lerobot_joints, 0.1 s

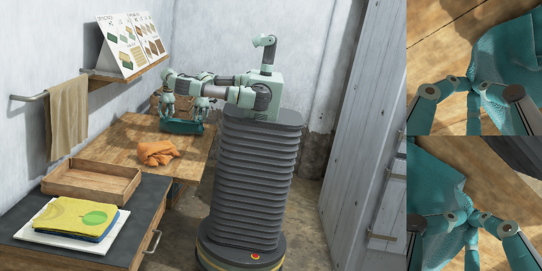R joints 78 21 -78 128 -141 130 138, 349 -55 910, 0 0 -100, -17 98 0, 7, tips 0 -19 143, 3 -2 146, -12 2 145. L joints 92 4 -94 72 -120 104 -52, 544 -37 909, 0 0 -100, 4 -100 0, 5, tips 0 5 146, 9 -9 146, -11 -7 143. Torso joints 329. Base. Camera 112 1998 1593, 9 -93 -35, -98 -14 11
{"right_j1.pos": 78.0, "right_j2.pos": 21.5, "right_j3.pos": -77.6, "right_j4.pos": 128.5, "right_j5.pos": -141.5, "right_j6.pos": 130.1, "right_j7.pos": 138.0, "right_grip.pos": 5, "right_thumb_x.pos": 0.0, "right_thumb_y.pos": -19.3, "right_thumb_z.pos": 142.8, "right_index_x.pos": 3.3, "right_index_y.pos": -1.7, "right_index_z.pos": 145.7, "right_middle_x.pos": -11.7, "right_middle_y.pos": 2.4, "right_middle_z.pos": 145.2, "left_j1.pos": 92.0, "left_j2.pos": 3.6, "left_j3.pos": -94.5, "left_j4.pos": 71.7, "left_j5.pos": -119.7, "left_j6.pos": 104.2, "left_j7.pos": -52.4, "left_grip.pos": 3, "left_thumb_x.pos": 0.0, "left_thumb_y.pos": 5.1, "left_thumb_z.pos": 145.9, "left_index_x.pos": 8.9, "left_index_y.pos": -8.6, "left_index_z.pos": 146.1, "left_middle_x.pos": -11.4, "left_middle_y.pos": -7.4, "left_middle_z.pos": 142.5, "t1.pos": 329.1, "forward.pos": 0.0, "left.pos": 0.0, "turn_left.pos": 0.0}

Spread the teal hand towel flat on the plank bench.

{"right_j1.pos": 80.3, "right_j2.pos": 21.5, "right_j3.pos": -75.6, "right_j4.pos": 129.4, "right_j5.pos": -138.8, "right_j6.pos": 131.7, "right_j7.pos": 137.5, "right_grip.pos": 16, "right_thumb_x.pos": 0.0, "right_thumb_y.pos": -2.7, "right_thumb_z.pos": 134.4, "right_index_x.pos": -27.8, "right_index_y.pos": -16.3, "right_index_z.pos": 117.3, "right_middle_x.pos": 19.2, "right_middle_y.pos": -11.3, "right_middle_z.pos": 121.2, "left_j1.pos": 94.3, "left_j2.pos": 3.8, "left_j3.pos": -93.9, "left_j4.pos": 72.5, "left_j5.pos": -118.6, "left_j6.pos": 106.1, "left_j7.pos": -51.9, "left_grip.pos": 15, "left_thumb_x.pos": 0.0, "left_thumb_y.pos": -19.6, "left_thumb_z.pos": 128.5, "left_index_x.pos": -20.9, "left_index_y.pos": 12.1, "left_index_z.pos": 120.5, "left_middle_x.pos": 9.9, "left_middle_y.pos": 5.8, "left_middle_z.pos": 126.3, "t1.pos": 329.1, "forward.pos": 0.0, "left.pos": -0.1, "turn_left.pos": 0.0}
